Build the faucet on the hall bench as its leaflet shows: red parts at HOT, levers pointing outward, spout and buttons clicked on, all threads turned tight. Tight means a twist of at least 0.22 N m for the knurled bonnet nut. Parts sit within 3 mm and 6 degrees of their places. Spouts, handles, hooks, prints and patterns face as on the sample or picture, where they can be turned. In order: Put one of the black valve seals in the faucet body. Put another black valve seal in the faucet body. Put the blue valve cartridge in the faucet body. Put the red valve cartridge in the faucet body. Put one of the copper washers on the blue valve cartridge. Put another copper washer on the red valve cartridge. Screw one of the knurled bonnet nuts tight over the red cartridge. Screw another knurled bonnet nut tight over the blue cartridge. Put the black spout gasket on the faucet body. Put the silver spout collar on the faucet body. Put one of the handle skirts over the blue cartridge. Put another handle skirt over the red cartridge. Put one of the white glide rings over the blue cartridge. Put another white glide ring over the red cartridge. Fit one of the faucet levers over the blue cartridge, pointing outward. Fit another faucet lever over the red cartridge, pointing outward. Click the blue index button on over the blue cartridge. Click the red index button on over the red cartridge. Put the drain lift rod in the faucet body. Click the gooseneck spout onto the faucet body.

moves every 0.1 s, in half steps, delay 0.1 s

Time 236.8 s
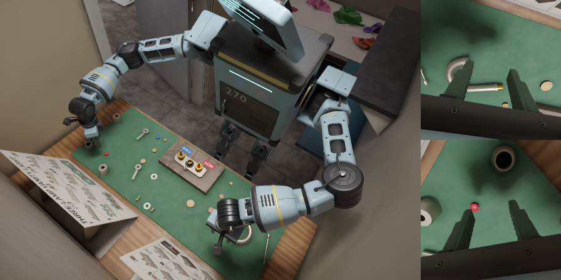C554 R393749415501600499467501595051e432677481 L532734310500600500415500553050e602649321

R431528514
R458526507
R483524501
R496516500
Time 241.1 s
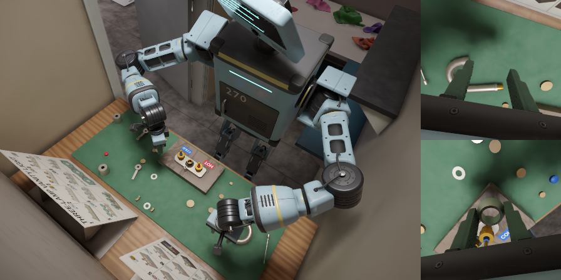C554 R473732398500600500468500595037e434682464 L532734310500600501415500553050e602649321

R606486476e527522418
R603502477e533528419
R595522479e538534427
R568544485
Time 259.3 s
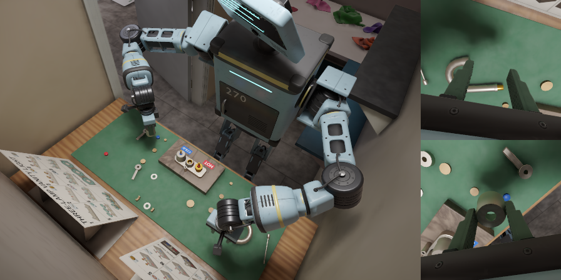C554 R459733421500600500467500595041e432674491 L532734310500600500415500553050e602649321

R587478438e498536393
R587476438
R587478438
R588476437
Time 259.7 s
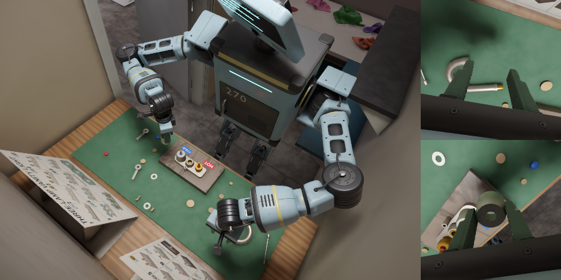C554 R478728408500600500467500595041e433681467 L532734310500600501415500553050e602649321

R588476437e527504380
R587478438e530486382
R587478438e535472385
R585484442e542472394
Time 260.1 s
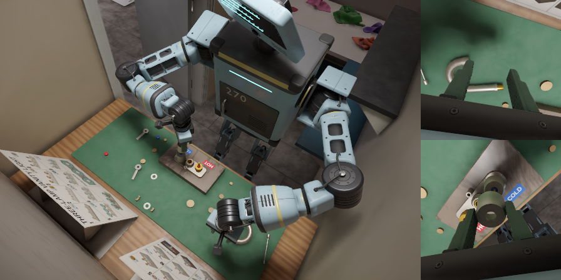C554 R496723394500600500467500595041e440680441 L532734310500600500415500553050e602649321

R568502450e539490421
R549526467e534512453
R527534483
R509526494
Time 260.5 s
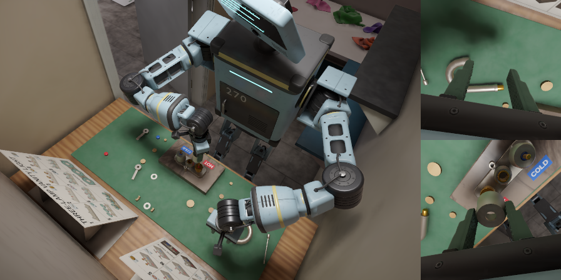C554 R509724386500600501467499595041e446679430 L532734310500600501415500553050e602649321

R500516500
hold
hold
R500500500
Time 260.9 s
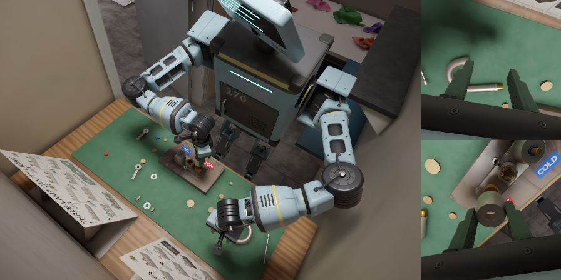C554 R510728385500600500467500595041e447681429 L532734310500600501415500553050e602649321

R500502500
R500512500
R498522499
R498532499
R500536500
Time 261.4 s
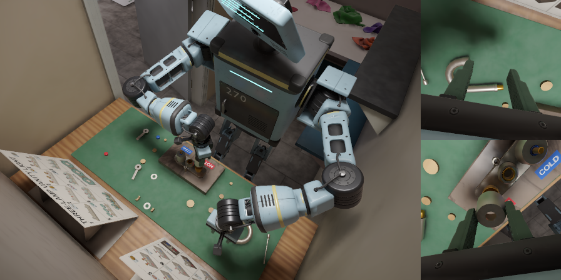C554 R510731385500600500467500594041e448683430 L532734310500600501415500553050e602649321

R500532500
R500522500
R500512500
R500508500
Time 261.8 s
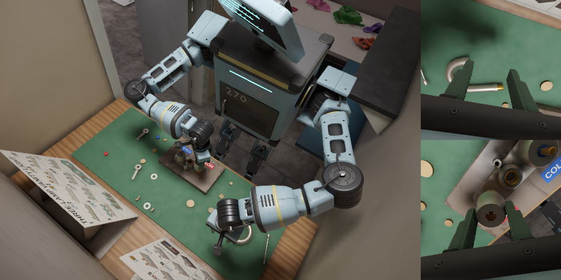C554 R510737385500600500467500595041e448686431 L532734310500600501415500553050e602649321

hold
hold
hold
R500510500
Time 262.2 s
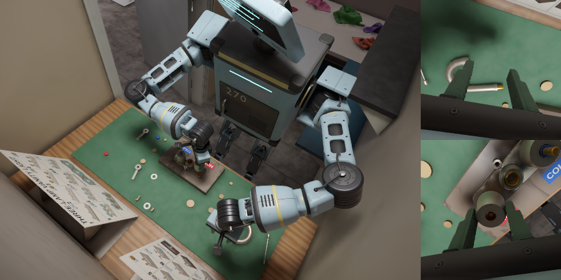C554 R510738385500600500467500595041e448687431 L532734310500600500415500553050e602649321

R500520500
R500526500
R500528500
R500524500
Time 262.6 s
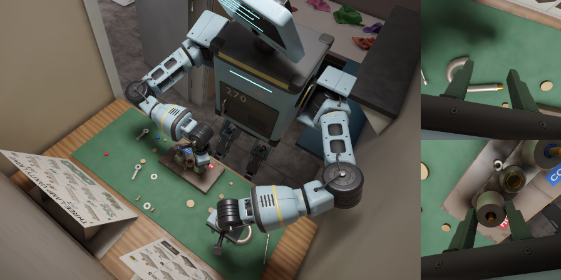C554 R510743385500600500467500595041e449689432 L532734310500600501415500553050e602649321

R500516500
R500508500
hold
hold
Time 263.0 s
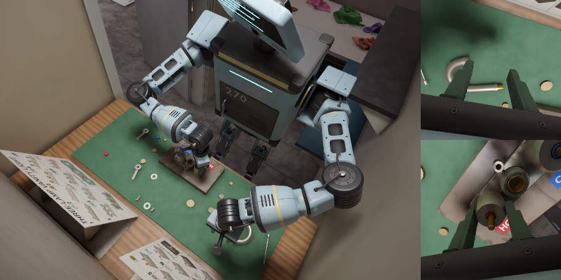C554 R510745385500600500467500595041e449690433 L532734310500600500415500553050e602649321

R500502500500500500510
hold
hold
hold
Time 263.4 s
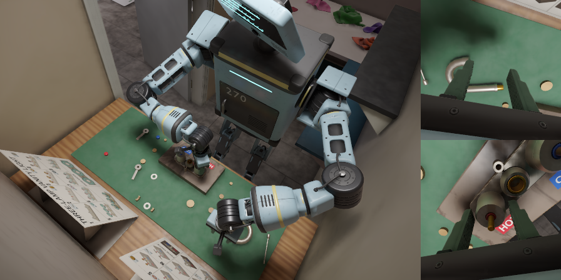C554 R510746385500600500467500595051e449690433 L532734310500600501415500553050e602649321

R500492500
R497480501
R482466498500500500490e486474501
R458458495
R433466494
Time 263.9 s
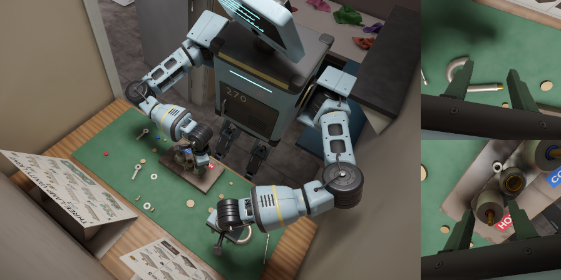C554 R507741385500600500467500594041e446686434 L532734310500600501415500553050e602649321

R413492493
R402510491
R399516492
R399518492
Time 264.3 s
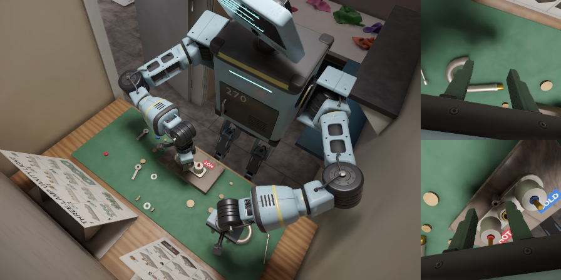C554 R489739383501600500467500594041e439682444 L532734310500600501415500553050e602649321

R400522490
R406532492e488492530
R417548494
R438560495
